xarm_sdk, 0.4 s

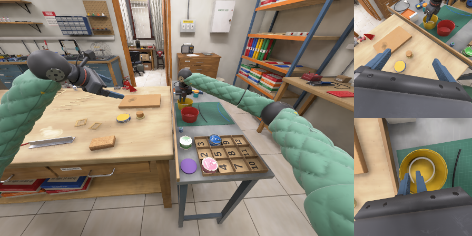R 954 -40 69, 30 5 -95, 15 -99 0, 16. L 675 284 279, 70 -40 -60, -67 -65 -35, 110. Camera 165 3 490, 80 -1 -60, 0 -100 0
right.set_servo_cartesian([954.3, -40.1, 69.2, -179.8, -17.8, 8.3])
right.set_gripper_position(124)
left.set_servo_cartesian([675.4, 283.7, 279.2, -149.6, -46.3, -68.8])
left.set_gripper_position(850)

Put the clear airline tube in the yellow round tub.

right.set_servo_cartesian([924.1, -51.7, 140.9, -178.9, -20.6, 8.0])
right.set_gripper_position(459)
left.set_servo_cartesian([675.6, 283.7, 279.0, -149.6, -46.3, -68.8])
